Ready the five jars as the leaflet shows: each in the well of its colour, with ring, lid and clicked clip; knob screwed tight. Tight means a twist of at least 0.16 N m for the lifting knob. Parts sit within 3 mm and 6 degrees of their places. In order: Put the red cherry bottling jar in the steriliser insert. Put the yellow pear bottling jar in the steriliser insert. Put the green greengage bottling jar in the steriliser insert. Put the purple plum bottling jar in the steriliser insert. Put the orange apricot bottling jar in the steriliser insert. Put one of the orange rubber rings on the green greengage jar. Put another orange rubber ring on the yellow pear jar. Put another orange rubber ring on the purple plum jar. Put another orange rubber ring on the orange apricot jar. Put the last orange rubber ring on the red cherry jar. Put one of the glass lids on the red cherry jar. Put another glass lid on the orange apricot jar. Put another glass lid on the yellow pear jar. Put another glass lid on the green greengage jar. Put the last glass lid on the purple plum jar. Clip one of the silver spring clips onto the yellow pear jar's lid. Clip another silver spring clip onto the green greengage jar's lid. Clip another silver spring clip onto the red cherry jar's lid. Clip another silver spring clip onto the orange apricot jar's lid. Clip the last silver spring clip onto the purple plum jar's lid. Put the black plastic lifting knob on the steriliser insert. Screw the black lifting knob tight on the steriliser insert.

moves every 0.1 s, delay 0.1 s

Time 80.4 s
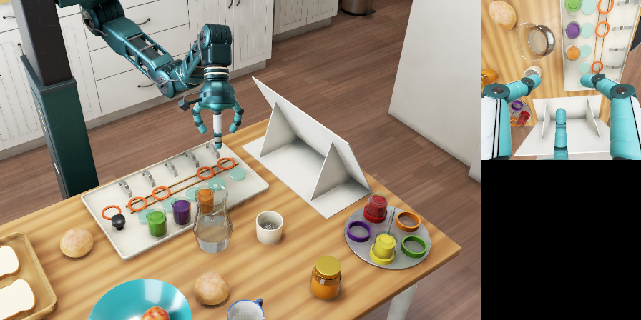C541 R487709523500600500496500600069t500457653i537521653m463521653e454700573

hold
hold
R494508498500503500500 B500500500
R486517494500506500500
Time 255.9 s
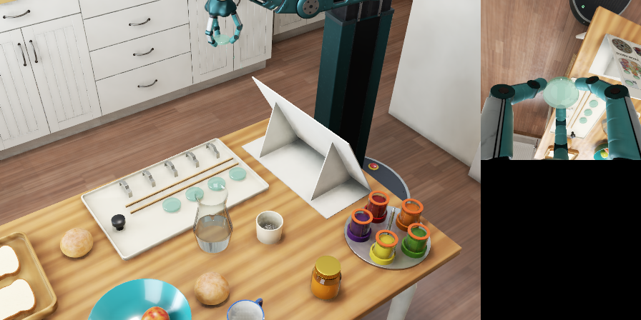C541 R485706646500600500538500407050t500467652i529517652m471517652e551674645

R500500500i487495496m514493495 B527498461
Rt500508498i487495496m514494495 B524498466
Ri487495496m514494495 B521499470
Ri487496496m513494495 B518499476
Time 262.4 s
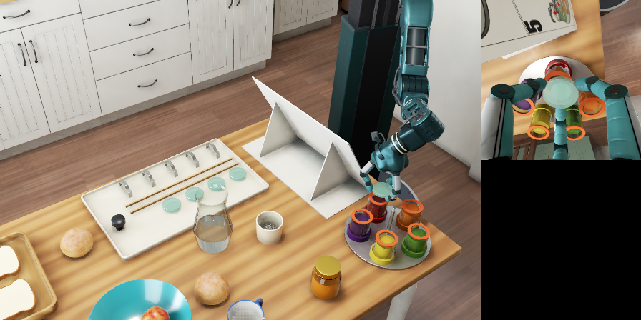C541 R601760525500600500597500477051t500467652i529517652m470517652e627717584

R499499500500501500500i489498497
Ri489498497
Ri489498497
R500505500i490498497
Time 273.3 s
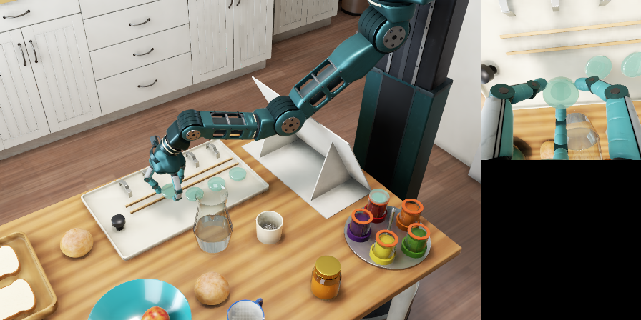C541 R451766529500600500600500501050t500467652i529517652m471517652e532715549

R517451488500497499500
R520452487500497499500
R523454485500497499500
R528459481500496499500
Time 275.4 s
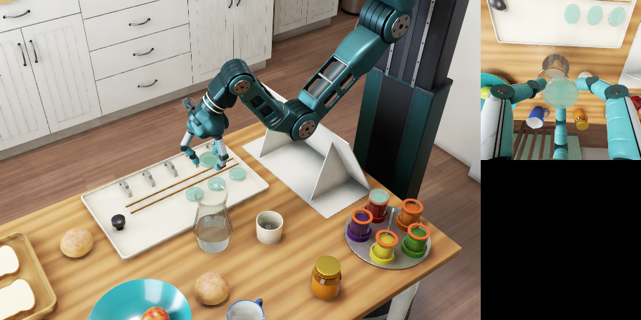C541 R482716507500600500599500514050t500467652i529517652m471517652e538706534

R500478500e500479500
R500480500e501480500
R500480500e501480501
R500479500e500479500
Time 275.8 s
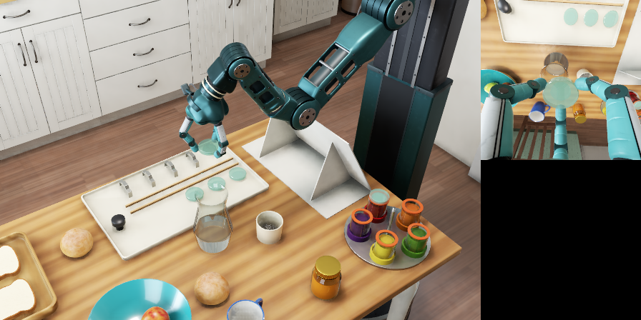C541 R482706507500600500599500514050t500467652i529517652m471517652e537697534

R500479500e500480500
R500480500e500480500
R500480500e501480500
R500479500e501480500
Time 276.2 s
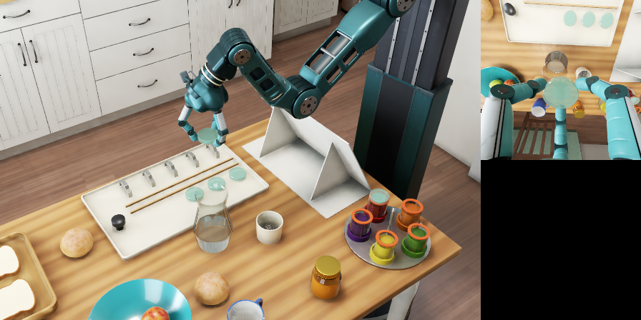C541 R482698507500600500599500514050t500467652i529517652m471517652e537688534

R500480500e501480500
R500479500e500480500
R500480500e500480500
R500483500e502482501
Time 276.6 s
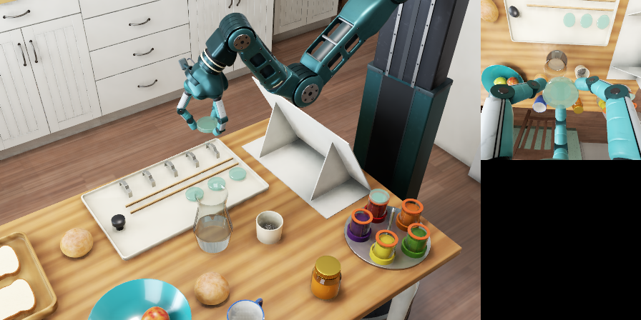C541 R482690507500600500599500514050t500467652i529517652m471517652e537679534

R500489500e503486502
R500495501
hold
hold
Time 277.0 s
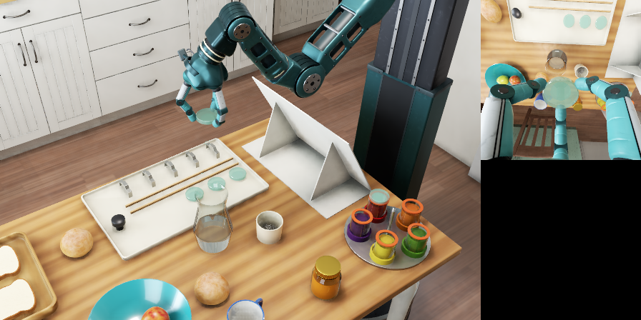C541 R482684507500600500599500514050t500467652i529517652m471517652e538673535

hold
hold
R511504499500499500500
R524510498500497500500
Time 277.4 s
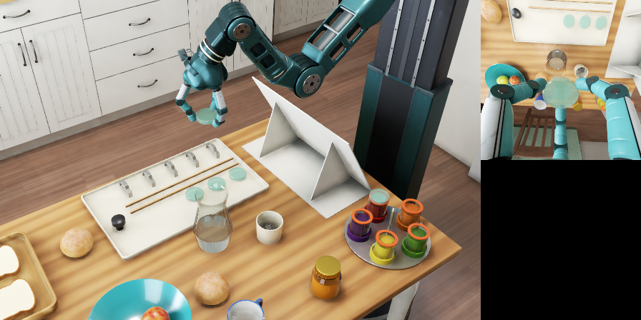C541 R482684508500600500599500514050t500467652i529517652m471517652e538673535

R537516498500496500500
R544519497500495500500
R549522497500494500500
R549523497500494500500
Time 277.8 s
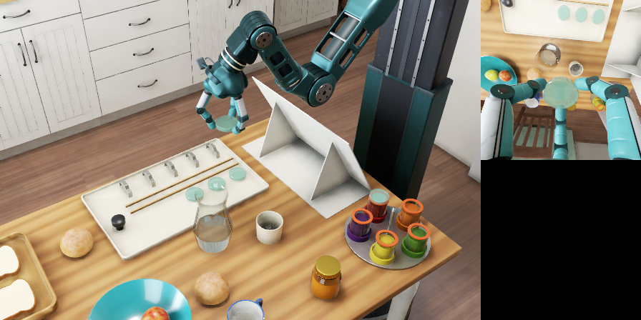C541 R495690507500600500598500520050t500467652i529517652m471517652e548682536

R549523498500494499500
R549522498500494499500
R549522498500494499500
R550523497501494500500
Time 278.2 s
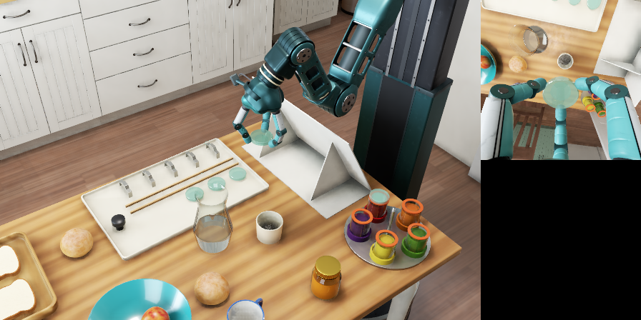C541 R514699506500600500596500527050t500467652i529517652m471517652e564693541

R549523497501494500500
R549522497500494499500
R549522498500494499500
R549522498500494499500
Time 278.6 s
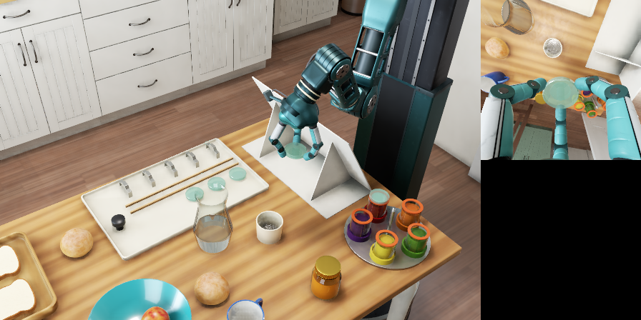C541 R538710505499600500593501537050t500467652i529517652m471517652e580700550

R549523498500494499500
R549523498500494499500
R549522498499495499500
R549522499499495499500
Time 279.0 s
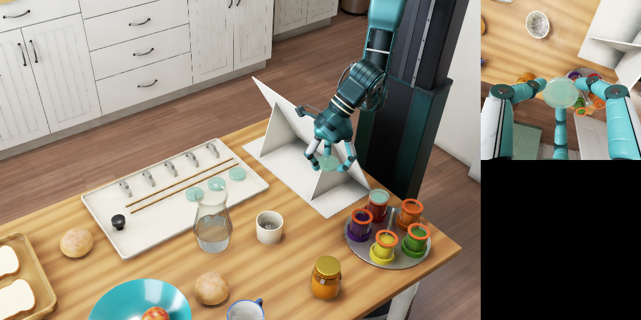C541 R559719505499600500589500545050t500467652i529517652m471517652e591703562

R549524501500494500500
R548525504500493500500
R547526507500493499500
R546526510500493499500
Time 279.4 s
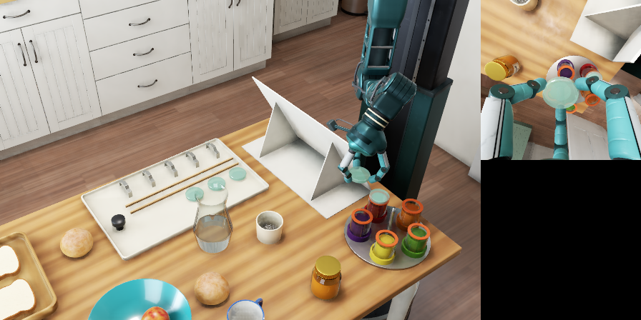C541 R580730506499600500585501553050t500467652i529517652m471517652e593703574

R545527511500493499500
R545528511500493498500
R545528511500493498500
R545528510500493499500
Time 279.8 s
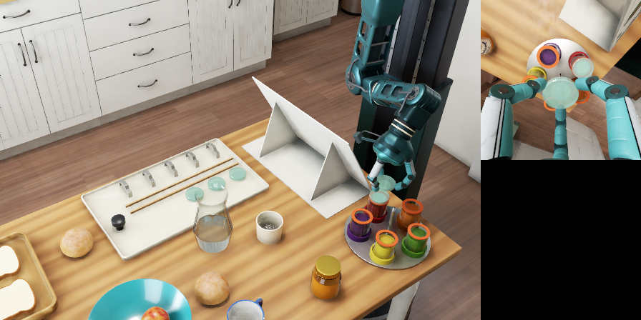C541 R597740510499600500580501560050t500467652i529517652m471517652e589702580

R543530509501493499500
R539531507501494499500
R530527504500495499500
R520521502500497499500
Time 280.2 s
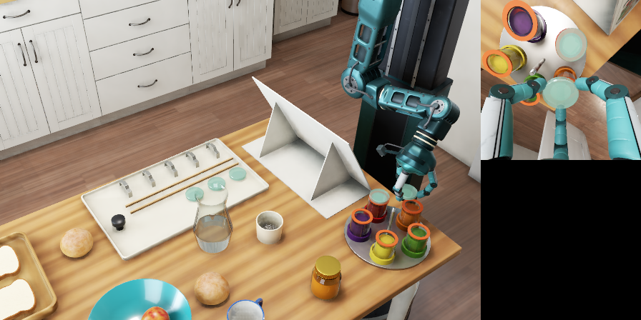C541 R615752515499600500573501568050t500467652i529517652m471517652e586703577

R509511501
R503503500500499499500
hold
hold
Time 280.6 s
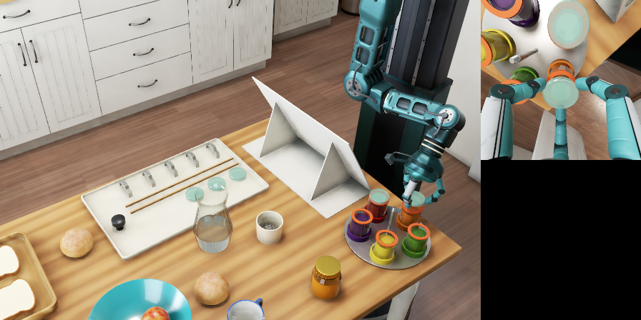C541 R622759516499600500570501571050t500467652i529517652m471517652e587703575

R500508500
R500515500
R500516500
R500513500500500499500
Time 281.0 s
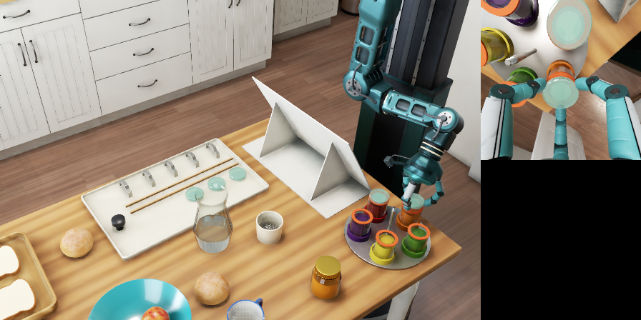C541 R622763516500600500570501572050t500467652i529517652m471517652e587703575

R500508500
hold
hold
R500501500t500508498i489493496m511493496
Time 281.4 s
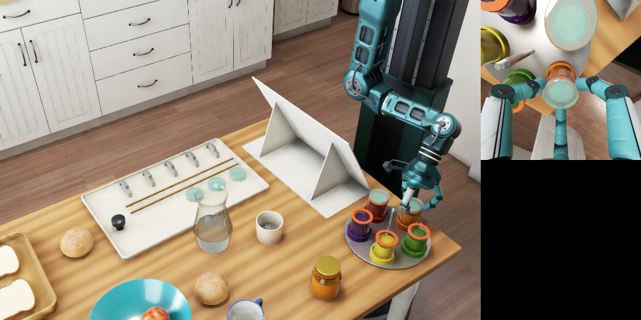C541 R622766516500600500570500572050t500467652i529517651m471517652e587703575

Rt500503499i496498499m504498499
R500500500t500499500i501500500m499500500
R500497500t500499500
R499487500500501500500t500498500i501501500m499501500
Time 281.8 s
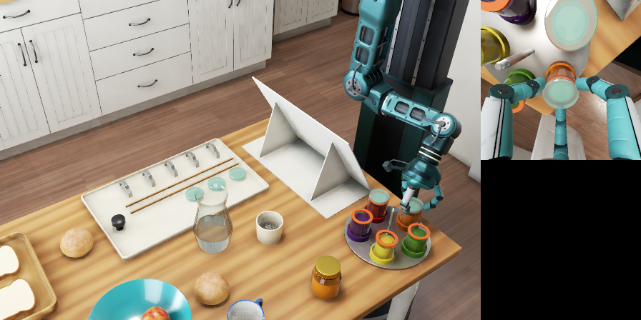C541 R622766516500600500570500572051t500466652i529517652m470517652e587703575

R496475499500503500500t500498500i502501500m498501500
R486467496500508500500t500495500i504503500m496502500
R474465492501514500500i505503500m496502500
R464469489501518501500
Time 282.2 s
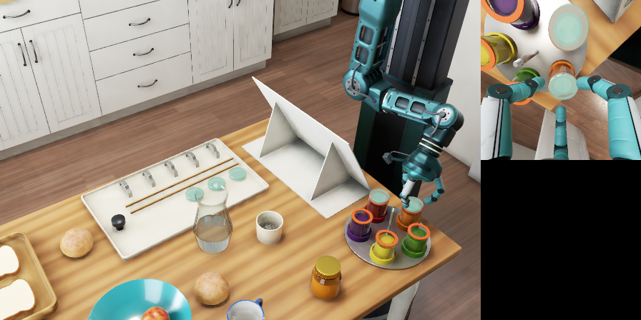C541 R620757515501600499574500568058t500463652i532518652m468519652e587703576

R459474486500519501500i502501501
R457478484500519501500t500499501
R457481484500519501500
R457483485500519501500m499500501
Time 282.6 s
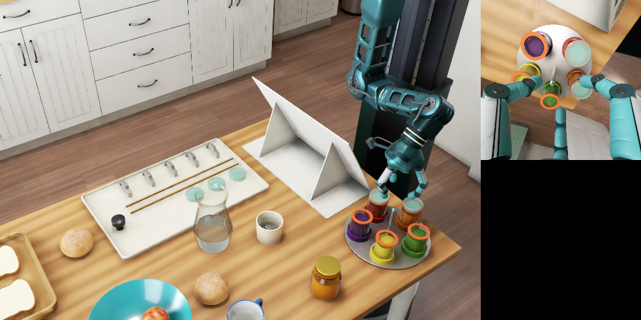C541 R603745509501600500589499545065t500459652i536521653m465520652e590703575

R457485487500519501500
R457489492500519501500
R458494497500519501500
R460499501500520501500
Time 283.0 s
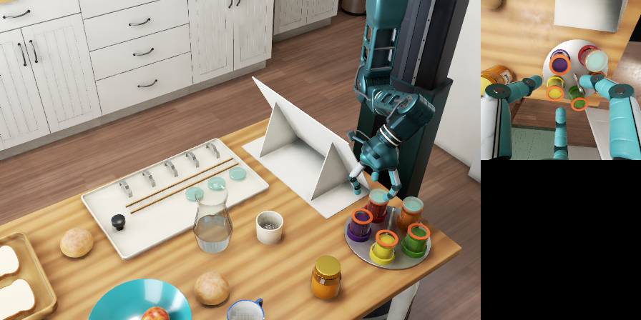C541 R585739504501600500598499519066t500459653i536521653m464521653e593703569

R462502504500520501500
R463504506500519501500
R464505507501519501500
R465505509501519501500
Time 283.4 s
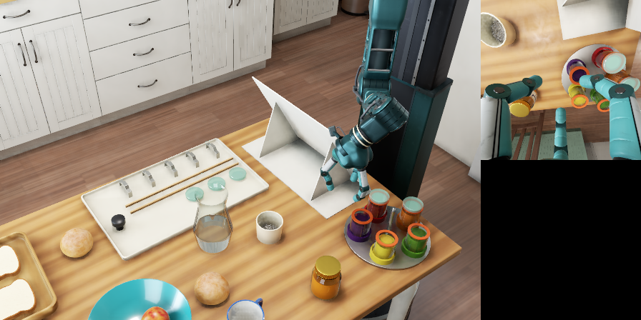C541 R571739504501600500600499494066t500459653i536521653m464521653e593703565

R466506511500519501500
R467507515500519501500
R468507519500519501500
R469507522500519501500
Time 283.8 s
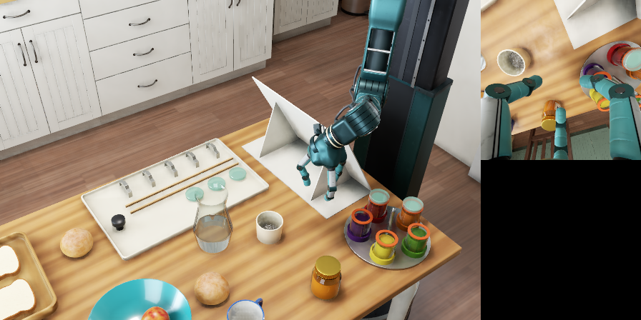C541 R554741509501600500593499463066t500459653i536521653m464521653e591703563

R470507523500519501500
R471507524501520501500
R471507524501520500500
R471508524500519500500
